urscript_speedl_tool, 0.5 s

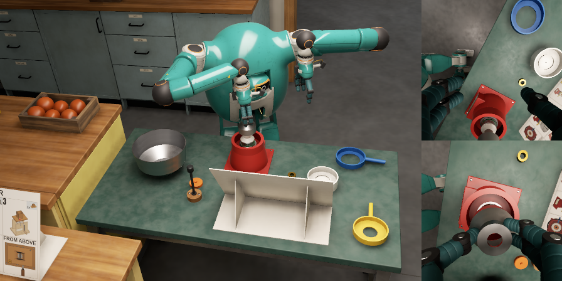R 44 1137 1621, 8 100 -4, 2 -5 -100, 32, tips 0 -23 144, 12 23 146, -12 28 147. L 278 1065 1667, 1 100 0, 19 0 -98, 76, tips 0 47 145, 12 -46 147, -12 -46 146. Base. Camera 2101, -6 60 80, 100 9 0

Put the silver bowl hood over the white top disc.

speedl(in_tool([-0.007, -0.005, 0.087, 0.00, 0.00, 0.00]), a=5) # right
rq_move(220) # right
set_thumb([0.000, 0.000, 0.000]) # right
set_index([0.000, 0.000, 0.000]) # right
set_middle([0.000, 0.000, 0.000]) # right
speedl(in_tool([0.000, 0.000, 0.000, 0.00, 0.00, 0.00]), a=5) # left
rq_move(100) # left
set_thumb([0.000, 0.000, 0.000]) # left
set_index([0.000, 0.000, 0.000]) # left
set_middle([0.000, 0.000, 0.000]) # left
set_base([0.000, 0.000, 0.000])
